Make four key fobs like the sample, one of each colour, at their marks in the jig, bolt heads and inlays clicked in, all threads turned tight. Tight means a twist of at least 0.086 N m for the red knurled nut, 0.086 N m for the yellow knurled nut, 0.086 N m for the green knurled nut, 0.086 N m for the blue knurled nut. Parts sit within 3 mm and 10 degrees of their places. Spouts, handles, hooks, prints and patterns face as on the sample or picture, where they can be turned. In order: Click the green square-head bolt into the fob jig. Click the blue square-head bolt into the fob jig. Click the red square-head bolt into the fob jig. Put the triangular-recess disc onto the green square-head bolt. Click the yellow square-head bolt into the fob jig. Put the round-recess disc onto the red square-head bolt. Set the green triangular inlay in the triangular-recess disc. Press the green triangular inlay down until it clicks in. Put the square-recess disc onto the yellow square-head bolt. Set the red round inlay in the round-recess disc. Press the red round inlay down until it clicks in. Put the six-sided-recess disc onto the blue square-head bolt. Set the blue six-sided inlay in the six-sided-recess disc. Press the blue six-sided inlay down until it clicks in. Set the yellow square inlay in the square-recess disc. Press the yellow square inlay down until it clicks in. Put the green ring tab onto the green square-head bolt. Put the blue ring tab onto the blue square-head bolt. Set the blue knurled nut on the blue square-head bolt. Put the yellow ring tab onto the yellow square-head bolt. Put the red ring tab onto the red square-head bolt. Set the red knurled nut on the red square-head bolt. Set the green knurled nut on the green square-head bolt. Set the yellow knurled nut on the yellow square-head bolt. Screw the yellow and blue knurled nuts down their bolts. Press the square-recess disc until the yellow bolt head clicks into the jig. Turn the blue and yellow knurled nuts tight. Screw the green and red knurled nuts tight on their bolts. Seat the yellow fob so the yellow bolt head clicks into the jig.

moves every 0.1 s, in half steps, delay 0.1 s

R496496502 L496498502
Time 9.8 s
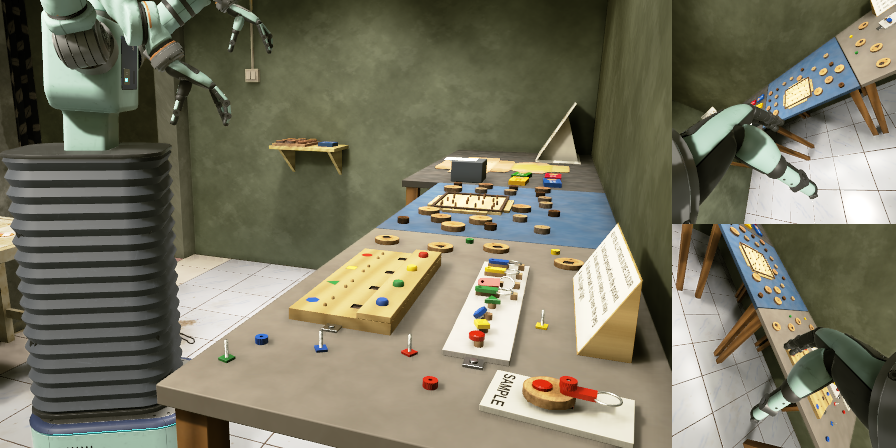C513 R433514534500600500599500513081t513490603i518589604m503590605e361417532 L444474641500600500401500488081t513510603i518411604m503410605e405421712

R498500501 L499500503
R499508503e504512500 L499508503e504512500
R499518503e504522503 L499520503e506524499
R499528503e502532504 L499530503e509534500
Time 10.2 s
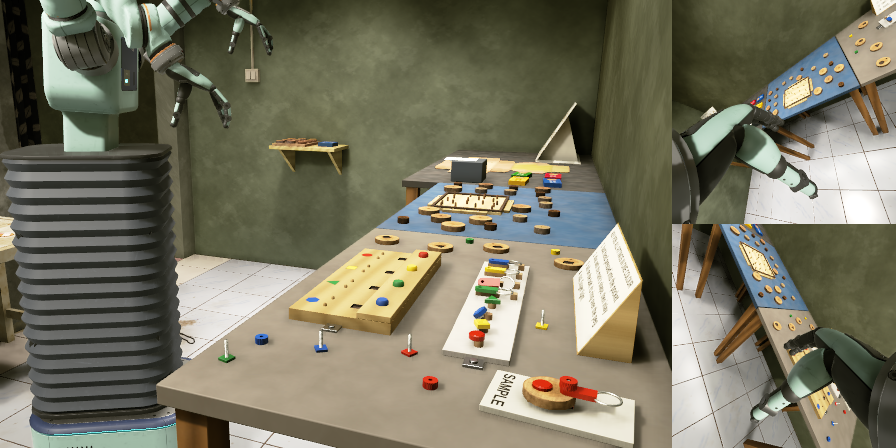C513 R433516534500600500599500513081t513490603i518589604m503590605e361418531 L444476641500600500401500488081t513510603i518411604m503410605e406422712

R499536503e504540503 L499536503e509538500
R498544501e504546500 L499544503e512542501
R498548501e505548497 L498548501e513546500
R498546501499500503500e506546499 L498546501e513544500
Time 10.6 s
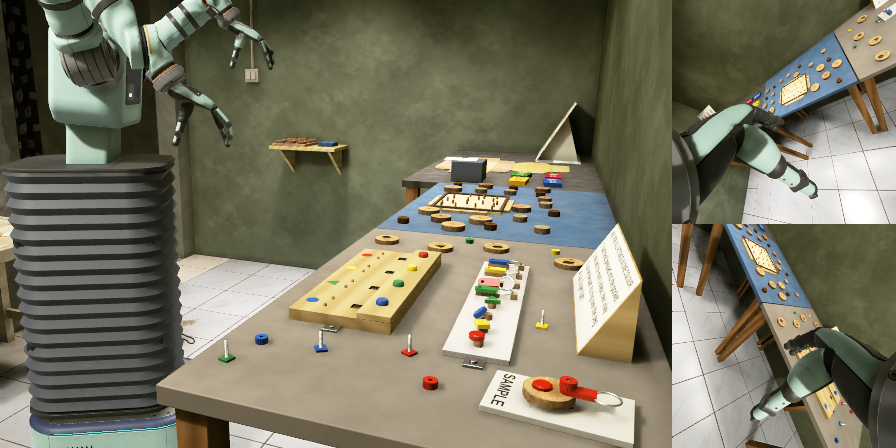C513 R433526534500600500599500513081t513490603i518589604m503590605e362426532 L444486641500600500401500488081t513510603i518411604m503410605e408431712

R499542503e507546501 L496540502501500502500e513542500
R502544504499500503500e514544502 L496538502e512540501
R504552503500500504500e525544501 L496538502498500501500e513540500
R504552503500500504500e526544503 L499536503e512540503
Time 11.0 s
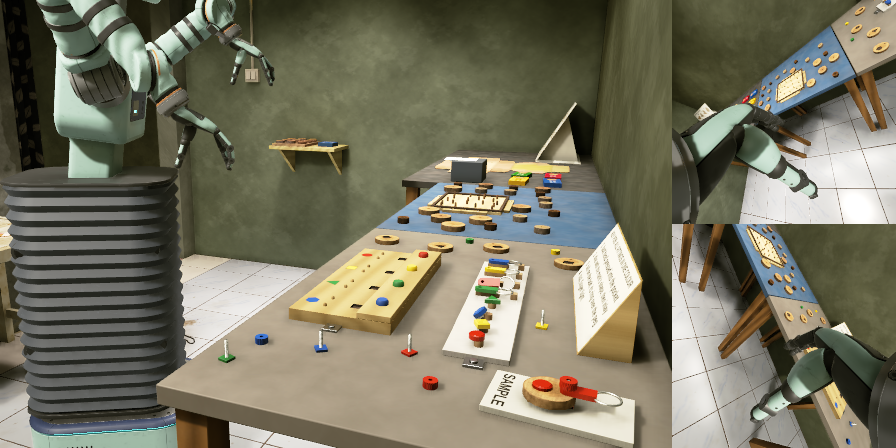C513 R434539534497600500599503513081t513490603i518589604m503590605e365439532 L444497641499600500401499488081t513510603i518411604m503410605e412442712

R505554502498500505500e529544504 L499538503e513542500
R505558502499500507500e533546504 L498540501e515542499
R505556502499500507500e531546505 L498536501e515542499
R505556502498500505500e531546505 L497536504e513542500
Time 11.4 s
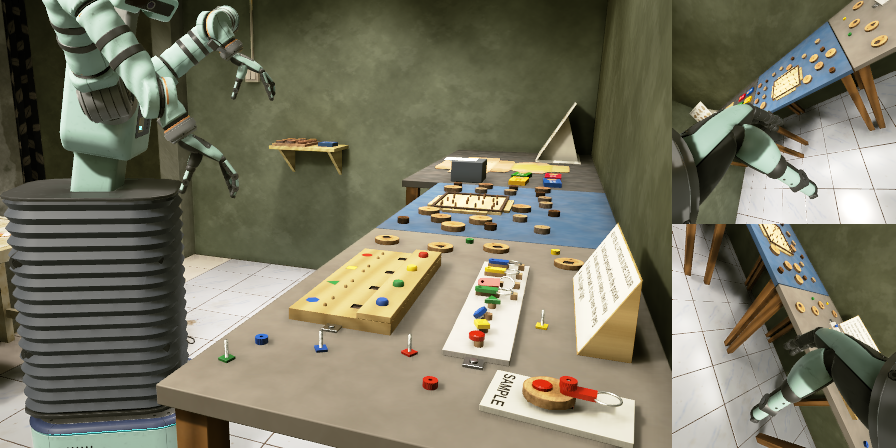C513 R435551534492600500599508513081t513490603i518589604m503590605e370446532 L445505641499600499401499488081t513510603i518411604m503410605e414449713

R504558503499500507500e535548503 L497538504e515542499
R504560503499500507500e537550502 L496540502e515542499
R505560502499500507500e537550502 L496538502e515542499
R505560502499500507500e538550504 L496536502e515542499
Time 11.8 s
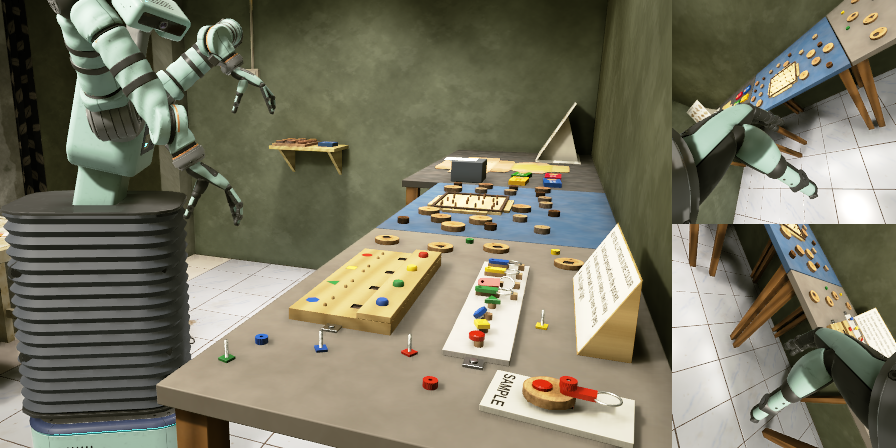C513 R437565534487599499598513512081t513490603i518589604m503590605e377457533 L445514641499600499401499488081t513510603i518411604m503410605e416458713

R504558503499500507500e536548505 L496534502e515542499
R504558503499500507500e536550505 L501540502501500502500e520548499
R504560503499500507500e538552506 L511554504500500504500e528558502
R504568503497500508500e544556503 L518570505499500507500e538570504
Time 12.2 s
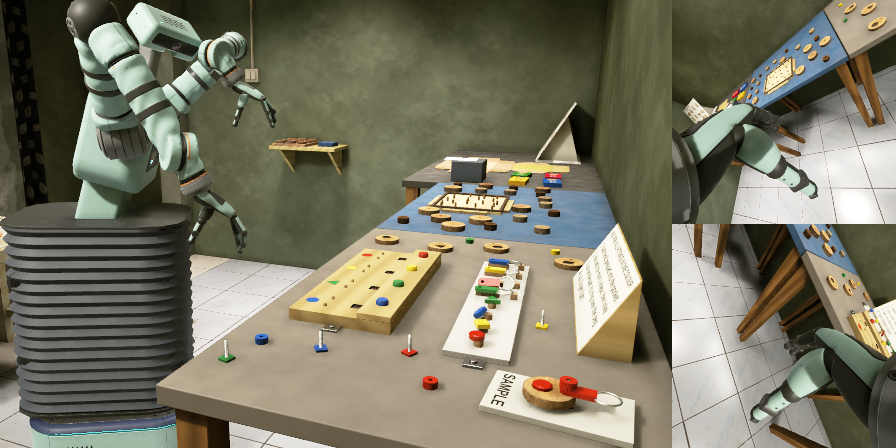C513 R438579534481598498597519512081t513490603i518589604m503590605e384468534 L445524641498600500401498488081t513510603i518411604m503410605e420467713

R504564503497500508500e540554505 L520570504498500510500e538572504
R503550501499500507500e529548510 L515556504499500507500e533566504
R496496502500500500500e502504504 L496496502500500500500e502506499
Re497482493 Le490476498
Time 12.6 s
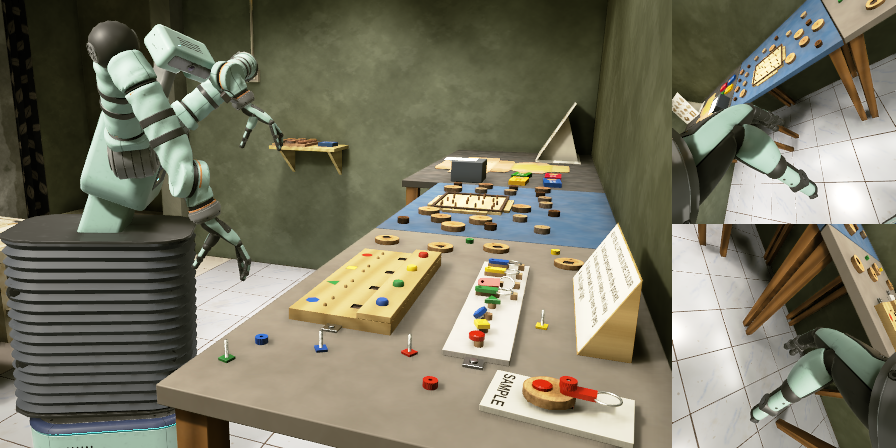C513 R439592535475597497596525512081t513490603i518589604m503590605e392479536 L449538642492600499401492488081t513510603i518411604m503410605e427482714

hold
hold
hold
L509504505
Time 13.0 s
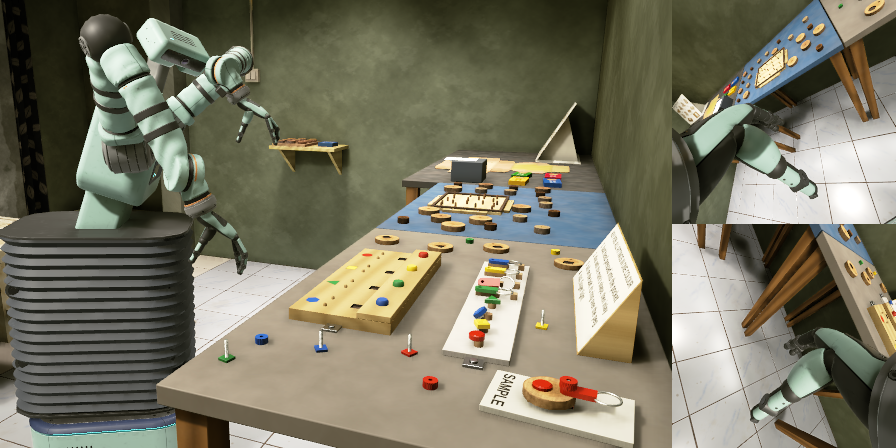C513 R439588535477597497596523512081t513490603i518589604m503590605e391477535 L448534642493600499401493488081t513510603i518411604m503410605e425478714

L512502516
L524502531
L541506549499504498500
L556512562499508498500
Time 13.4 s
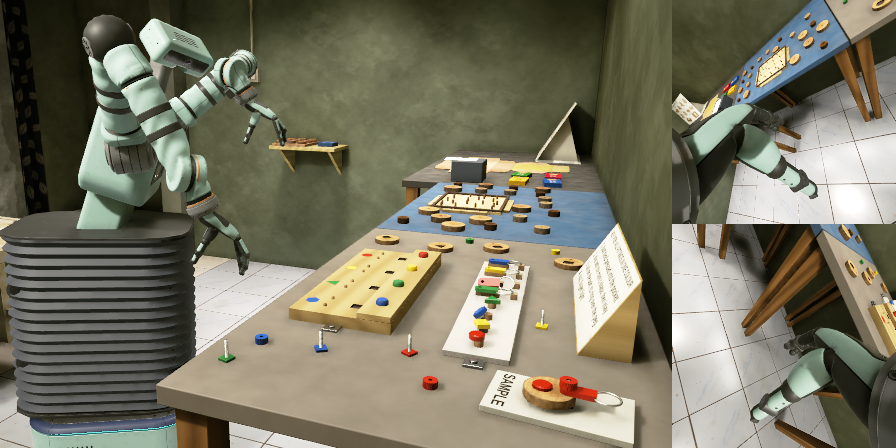C513 R439588535477597497597523512081t513490603i518589604m503590605e390476535 L452535646494600499401494488081t513510603i518411604m503410605e426480717

L563516574499518498500
L561516584501528497500
L549514592501532497500
L537514600501532497500
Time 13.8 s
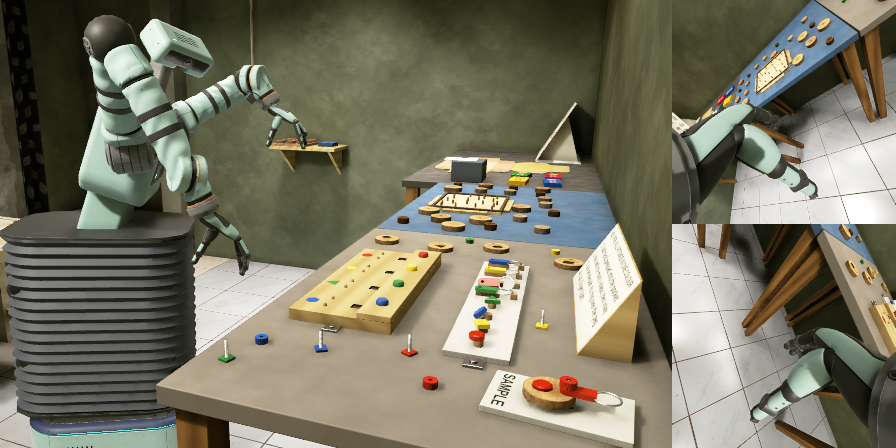C513 R439588535477597497596523512081t513490603i518589604m503590605e390477535 L466538663494600500400495504081t513510603i518411604m503410605e427493734

L529514601500532496500
L526514603500532496500
L524514604499532498500
L524514604499532498500
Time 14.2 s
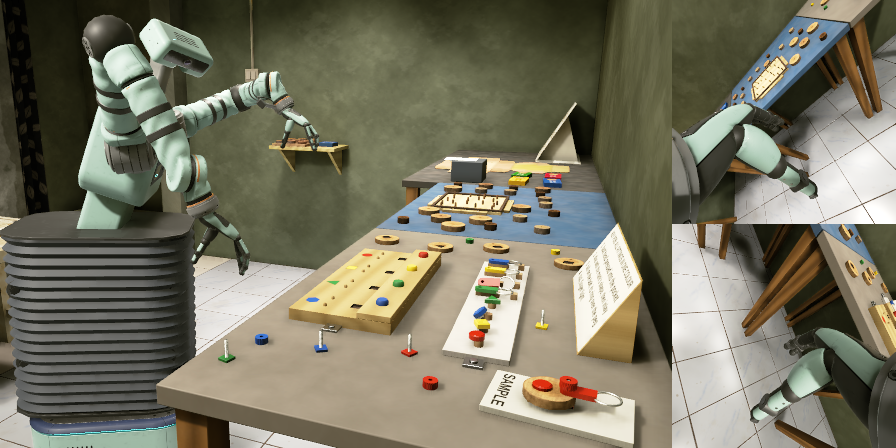C513 R439588535477597497596523512081t513490603i518589604m503590605e390477535 L474542688497600500405497531081t513510603i518411604m503410605e414509758

L523512602501532497500
L522512600500532496500
L520512592498530496500
L519510580499524498500
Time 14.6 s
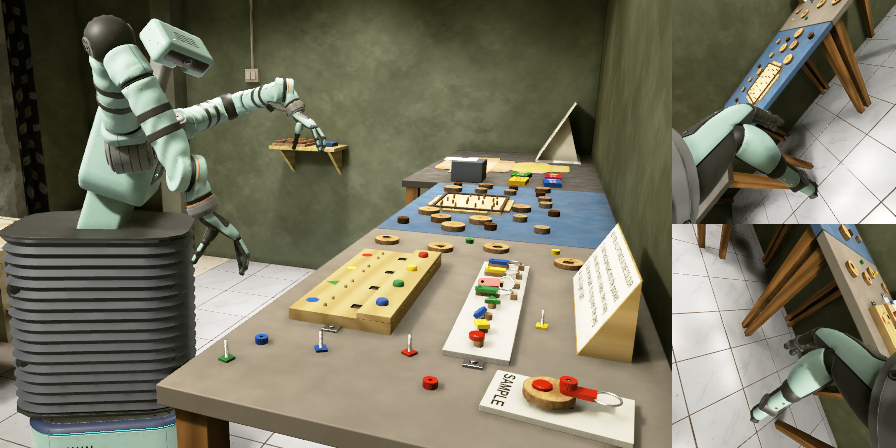C513 R439588535477597497596523512081t513490603i518589604m503590605e390477535 L479545708499600500414499550081t513510603i518411604m503410605e405514766

L514508560502518499500
L508504540502514499500
L503500521
hold
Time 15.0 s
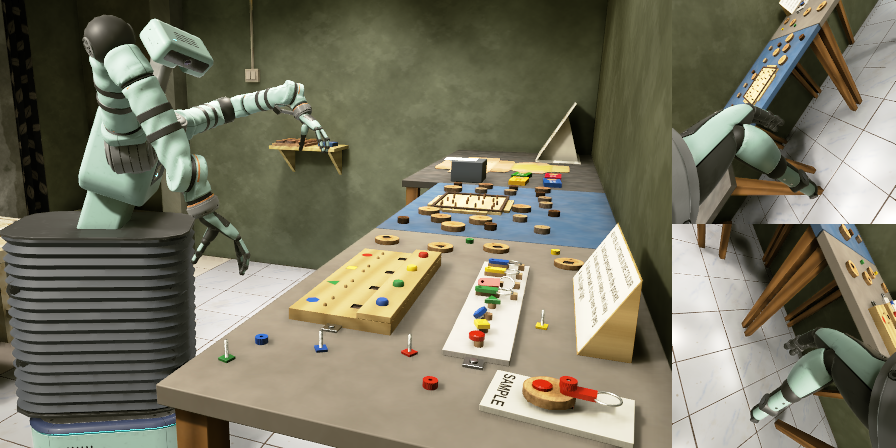C513 R439588535477597497596523512081t513490603i518589604m503590605e390477535 L482547720500600500421500561081t513510603i518411604m503410605e401517768

L497498499
hold
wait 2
L497496499
L496494500
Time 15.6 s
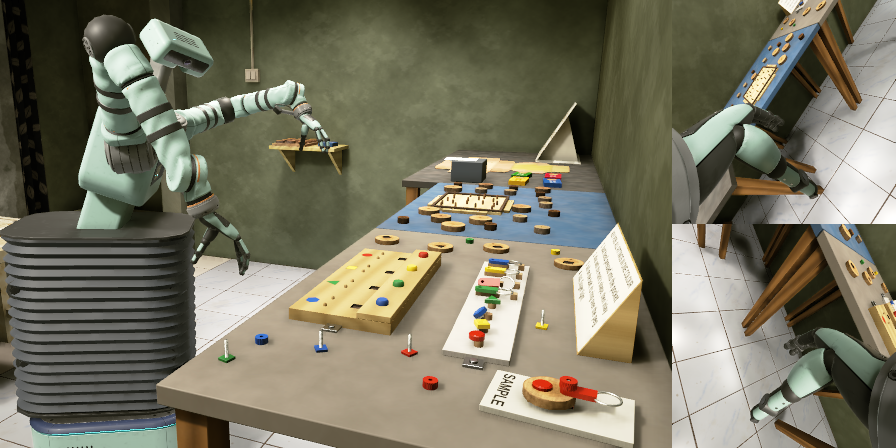C513 R439588535477597497596523512081t513490603i518589604m503590605e390477535 L482547720500600500421500561081t513510603i518411604m503410605e401517768

hold
hold
hold
R500496500
R511496508504498494500
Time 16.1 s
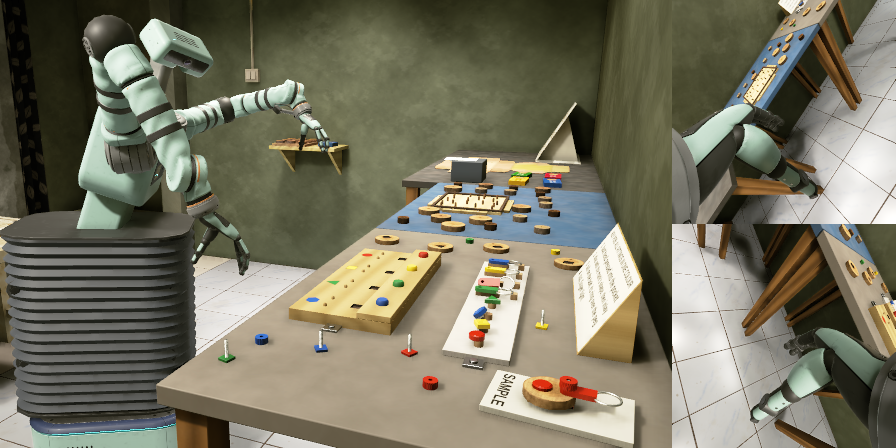C513 R439588535477597497596523512081t513490603i518589604m503590605e390477535 L482546720500600500421500561081t513510603i518411604m503410605e401517768

R528496526509494487500
R549494545513490480500
R572488565518486473500
R589476588525482465500
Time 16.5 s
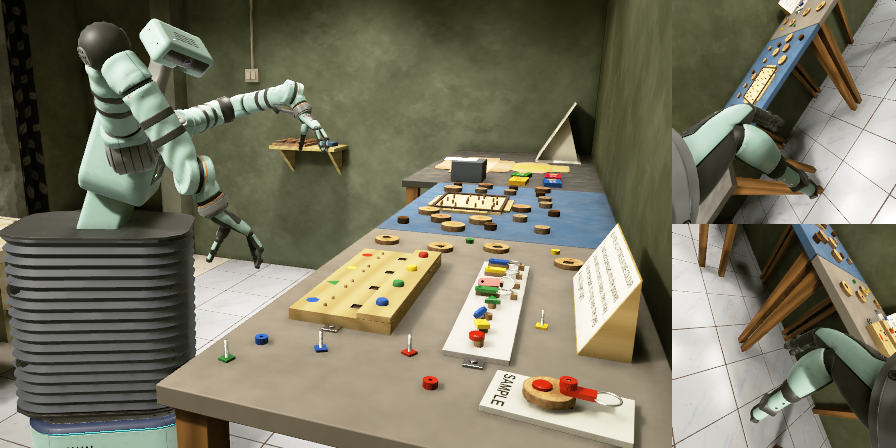C513 R450587545491599505597508521081t513490603i518589604m503590605e390483528 L482546720500600500421500561081t513510603i518411604m503410605e401517768

R601458611529478459500
R607434633532476456500e526590443
R605408653535472452500e544602450
R598380670534468450500e569604464
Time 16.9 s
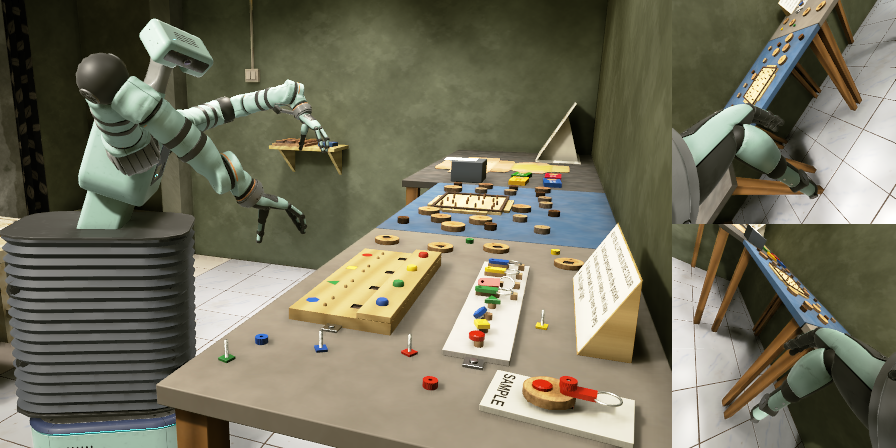C513 R471577569515596525591477534081t513490603i518589604m503590605e392495520 L482546720500600500421500561081t513510603i518411604m503410605e401517768

R589352675529472450500e590598483
R575344650520484459500
R557366599506500475500
R539408543490512494500e564522522
